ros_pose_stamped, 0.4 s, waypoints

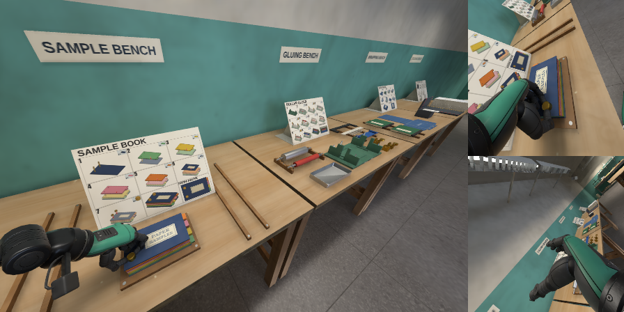R 203 -319 1459, 90 44 8, 41 -89 20, 96, tips 15 -12 123, 21 106 124, 4 106 125, -13 107 122, -28 104 102. L 390 248 864, 1 0 -100, -75 66 -1, 6, tips 18 -32 106, 18 -61 108, 6 -44 71, -10 -40 63, -21 -39 57. Base. Camera 140 -9 1337, 85 -9 -53, -10 -100 1
right_pose: {position: {x: 0.2027, y: -0.3190, z: 1.4589}, orientation: {x: -0.643, y: -0.217, z: -0.729, w: 0.093}}
right_gripper: {position: 0.0960}
right_thumb: {thumb_x: 0.0150, thumb_y: -0.0120, thumb_z: 0.1231}
right_index: {index_x: 0.0211, index_y: 0.1057, index_z: 0.1242}
right_middle: {middle_x: 0.0040, middle_y: 0.1063, middle_z: 0.1253}
right_ring: {ring_x: -0.0125, ring_y: 0.1067, ring_z: 0.1216}
right_little: {little_x: -0.0281, little_y: 0.1044, little_z: 0.1022}
left_pose: {position: {x: 0.3895, y: 0.2477, z: 0.8642}, orientation: {x: -0.410, y: 0.912, z: -0.002, w: 0.003}}
left_gripper: {position: 0.0056}
left_thumb: {thumb_x: 0.0176, thumb_y: -0.0318, thumb_z: 0.1060}
left_index: {index_x: 0.0182, index_y: -0.0611, index_z: 0.1077}
left_middle: {middle_x: 0.0063, middle_y: -0.0436, middle_z: 0.0712}
left_ring: {ring_x: -0.0096, ring_y: -0.0404, ring_z: 0.0631}
left_little: {little_x: -0.0214, little_y: -0.0392, little_z: 0.0574}
base: {forward: 0.0000, left: 0.0000, turn_left: 0.000}

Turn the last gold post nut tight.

right_pose: {position: {x: 0.2024, y: -0.3188, z: 1.4590}, orientation: {x: -0.643, y: -0.217, z: -0.729, w: 0.093}}
left_pose: {position: {x: 0.3891, y: 0.2471, z: 0.8642}, orientation: {x: -0.323, y: 0.946, z: -0.003, w: 0.003}}
left_gripper: {position: 0.0000}
left_thumb: {thumb_x: 0.0193, thumb_y: -0.0487, thumb_z: 0.0966}
left_index: {index_x: 0.0222, index_y: -0.0423, index_z: 0.0971}
left_middle: {middle_x: 0.0063, middle_y: -0.0436, middle_z: 0.0664}
left_ring: {ring_x: -0.0095, ring_y: -0.0404, ring_z: 0.0584}
left_little: {little_x: -0.0204, little_y: -0.0402, little_z: 0.0544}
base: {forward: -0.0002, left: 0.0000, turn_left: 0.000}
